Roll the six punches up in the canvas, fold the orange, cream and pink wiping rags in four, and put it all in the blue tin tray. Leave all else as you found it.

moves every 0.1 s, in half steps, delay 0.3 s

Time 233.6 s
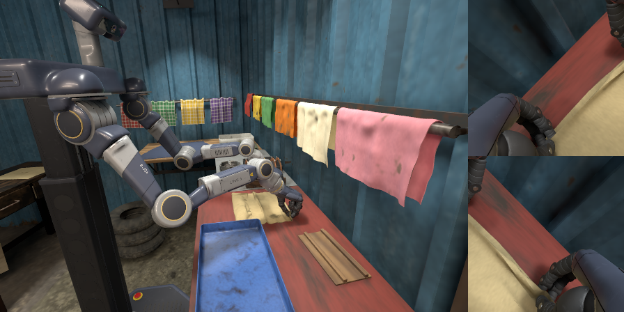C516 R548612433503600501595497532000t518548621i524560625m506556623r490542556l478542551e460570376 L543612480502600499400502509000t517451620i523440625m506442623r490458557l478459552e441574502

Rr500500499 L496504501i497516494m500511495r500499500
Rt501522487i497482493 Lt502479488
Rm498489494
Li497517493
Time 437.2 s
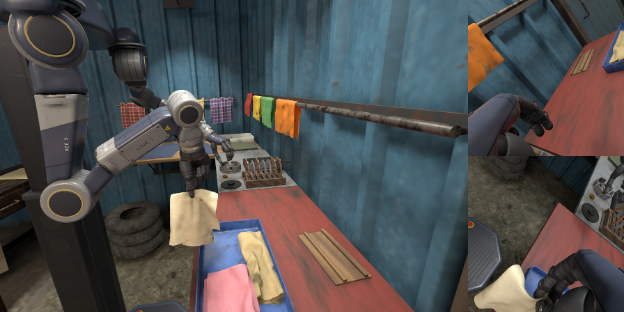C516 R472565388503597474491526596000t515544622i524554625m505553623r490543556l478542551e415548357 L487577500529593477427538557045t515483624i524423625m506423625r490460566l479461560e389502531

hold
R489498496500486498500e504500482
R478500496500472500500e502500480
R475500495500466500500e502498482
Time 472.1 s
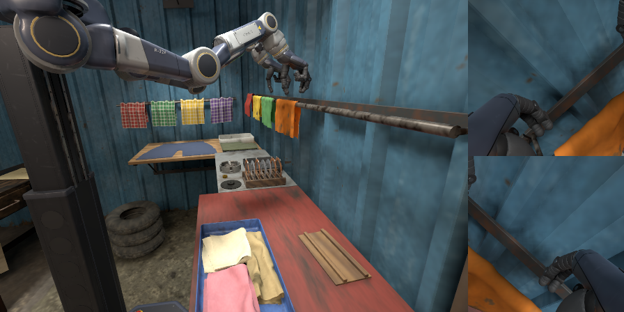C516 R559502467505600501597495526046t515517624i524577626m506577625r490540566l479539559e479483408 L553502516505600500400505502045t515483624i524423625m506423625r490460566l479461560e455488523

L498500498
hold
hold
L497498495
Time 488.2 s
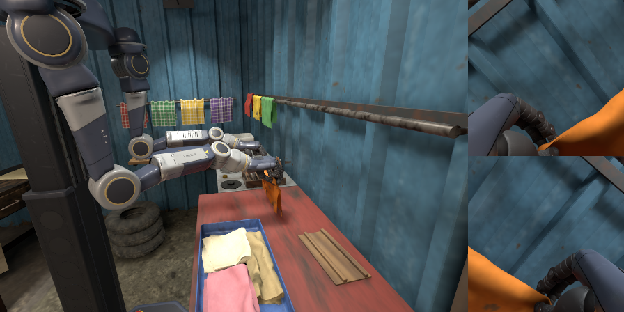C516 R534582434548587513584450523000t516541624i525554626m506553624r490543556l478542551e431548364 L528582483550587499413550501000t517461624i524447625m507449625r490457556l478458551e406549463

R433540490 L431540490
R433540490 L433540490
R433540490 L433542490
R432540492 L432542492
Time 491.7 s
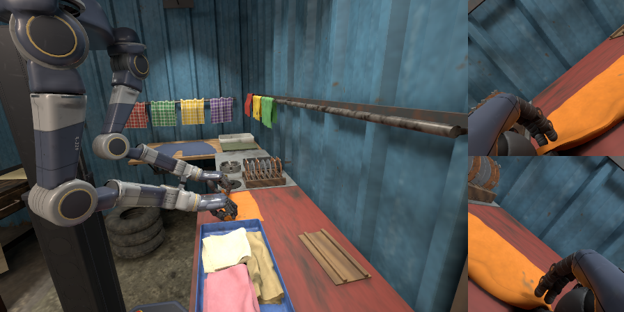C516 R493610429548587513584451523011t515534624i524560625m506560625r490540566l478539560e414548351 L487610478550587499413550501011t515466624i524440625m506440625r490460566l479461560e396540432

R475490493500500498500t500492500i500508500m500508500 L474490499t500507500i500492500m500492500
R465486491t500498500i500503500m500503500 L465486499t500502500i500497500m500497500
R471480494500498502500t500492500i500507500m500508500 L469480502500502500500t500507500i500493500m500493500e498490481
R488472500499494506500t500498500i500502500m500502500 L480474506502504500500t501502500i500498500m500498500
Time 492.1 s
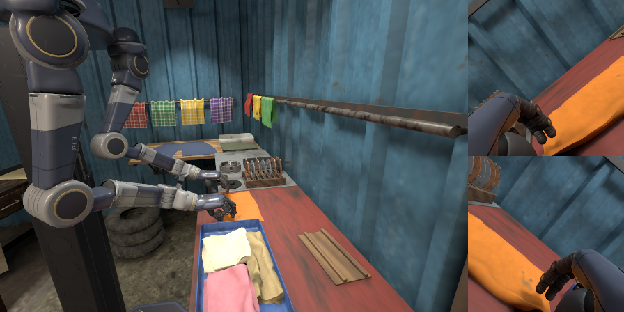C516 R491609428548587513584451523022t515528624i524566625m506565625r490540566l479539560e413547350 L484609478550587499413550501023t515473624i524434625m506434625r490460566l479461560e395539431

R505468505496486509500t501493500i500506500m500506500 L491472514502508502500t501506500i500495500m500495500
R514468511493480513500t501500500i500501500m500501500 L497472516499512504500t500501500i499500500m500499500
R517466516493476515500t500495500i500505500m500505500 L500472518499512504500t500504500i500496500m500496500
R519468516493474515500t500499500i499500500m501500500 L500474520500514502500t500501500i500499500m500499500
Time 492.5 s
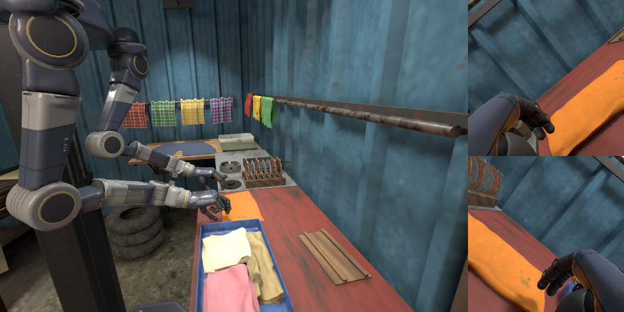C516 R486605427546588513584452525035t514522625i524572625m506572625r490540566l479539560e409546346 L479605478550587499413550503034t515478624i524428625m506428625r490460566l479461560e394537428

R519470516493474513500t500495500i500504500m500504500 L498474518500514502500t500503500i500497500m500497500
R519472516493474513500t500499500i500499500m500500499 L498474518501514504500t500501500i500499500m500499500
R517476518491474513500t500496500i500503500m500503500 L501474516501514504500t500502500i500498500m500498500
R515480517492472511500t500499500i500501500m500501500 L501476516500514502500
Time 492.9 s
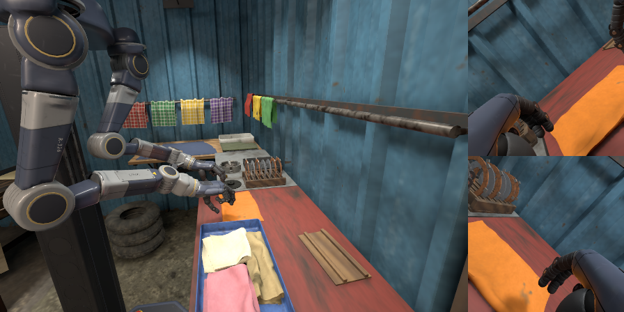C516 R489598430534593516583463541042t515519625i524576625m506576625r490540566l479539560e407546346 L478599482547588494413548511041t515481624i524425625m506425625r490460566l479461560e394539432

R514484519494472511500t500497500i500504500m500503500 L500476518500514502500
R514488519494472511500t500499500i500501500m500501500 L500478518502514502500t500501500
R514492519492472509500t500498500i500502500m500502500 L501478516502514502500
R514496519493472507500m500501500 L501478515499514504500
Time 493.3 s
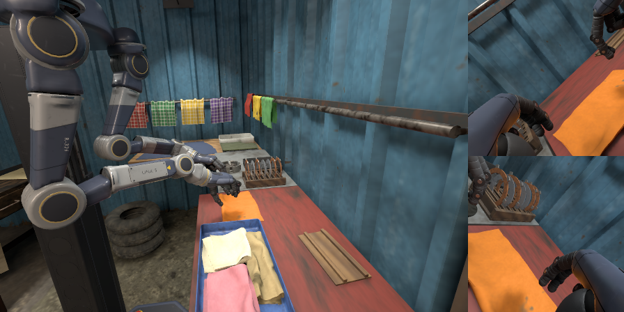C516 R493592435521596516575474561047t515516625i524577625m506578625r490540566l479539560e413548351 L478593486544589489414545522044t515483624i524423625m507423625r490460566l479461560e396543439

R513500519493470507500t500498500i500502500m500502500 L501480515501512504500
R510502520493470505500t500499500i500501500m500501500 L503480515502512502500
R511502518493472503500t500498500i500502500m500502500 L505480513502512502500
R511502518493472503500t500499500i500501500m500501500 L508482512500512502500
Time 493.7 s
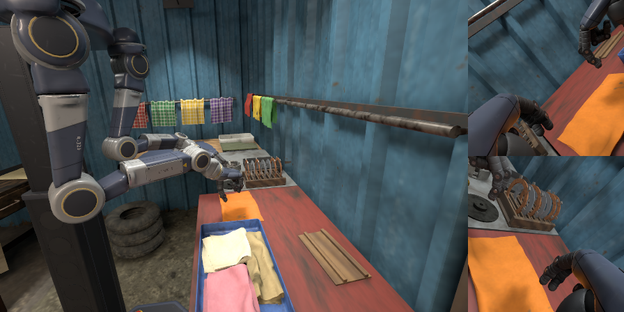C516 R496591439511598514562482577051t515514625i524579625m506580625r490540566l479539560e421549359 L479588490540590485415543531045t515483624i524423625m507423625r490460566l479461560e399545445

R510502520493470505500t500499500i500501500m500501500 L508484512500512502500
R510504520493470503500 L509484514502512502500
R510506520495472503500t500499500i500501500m500501500 L509484514502512502500
R508508520495472503500 L510484512502512500500
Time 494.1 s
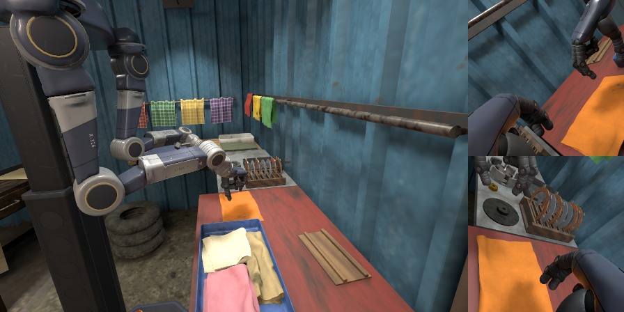C516 R499592443507599511546487588054t515513625i524581625m506581625r490540566l479539560e426549364 L480585492537591483417541538045t515483624i524423625m507423625r490460566l479461560e402547450

R509508518494470501500 L510486510502512500500
R509508518494470501500i500501500 L513486509500510502500
R508510520494472501500 L512486511500510502500
R508512520494472501500 L510486510502512502500
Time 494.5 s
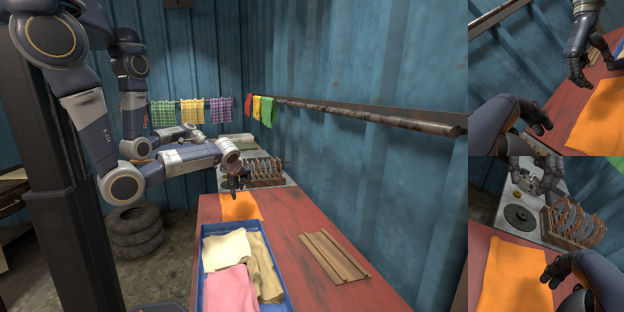C516 R501593448502600507525492596055t515512625i524582625m506582625r490540566l479539560e436547370 L483582496535592480421540546045t515483624i524423625m507423625r490460566l479461560e406548457

R507512518496472501500 L510488510502510500500
R505512515496476499500t500499500 L511488508502508500500
R504508511498482500500 L507492504502506500500
R501504506498488500500 L504494503500504500500
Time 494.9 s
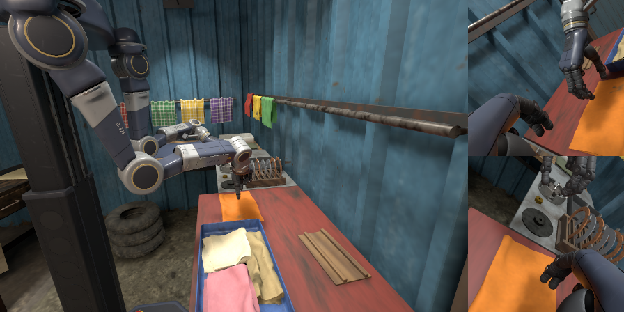C516 R503596452500600502503498600056t515512625i524583625m506582625r490540566l479539560e446543377 L485579498531592478424538553045t515483624i524423625m507423625r490460566l479461560e410549464

R500502502500494500500 L500496500500502500500
hold
hold
L498498498
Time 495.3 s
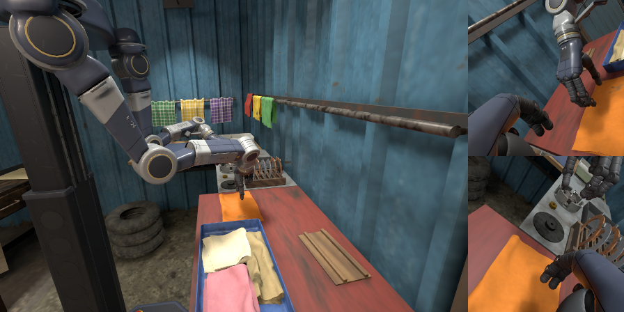C516 R505598455500600500489500599056t515511625i524583625m506582625r490540566l479539560e452540381 L487578500530593477427538557045t515483624i524423625m507423625r490460566l479461560e413549468

hold
hold
L498498500
hold
L498498500
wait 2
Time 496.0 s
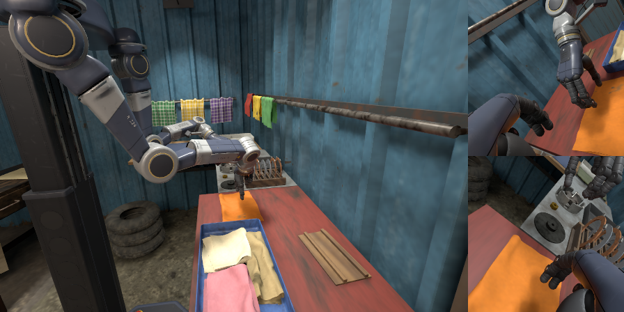C516 R505598455500600500488500599056t515511625i524583625m506582625r490540566l479539560e452539381 L487577500530593477427538557045t515483624i524423625m507423625r490460566l479461560e413549468

R497502495
R496506497500498500500
R496514497
R496520499502496500500
R494526499502494500500
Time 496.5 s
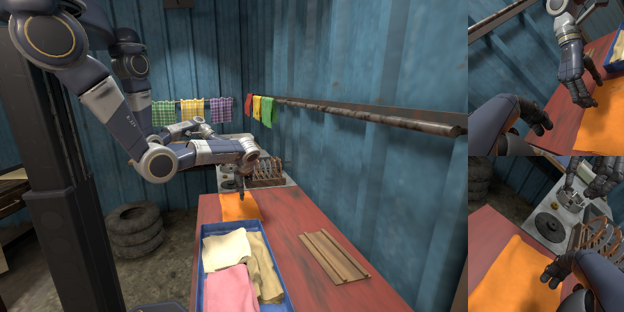C516 R504599455500600500488500599056t515511625i524583625m506582625r490540566l479539560e452540381 L487577500530593477427538557045t515483624i524423625m507423625r490460566l479461560e413549468

R494528499502494498500
R495528497502496498500
R496528497502496500500
R496526497
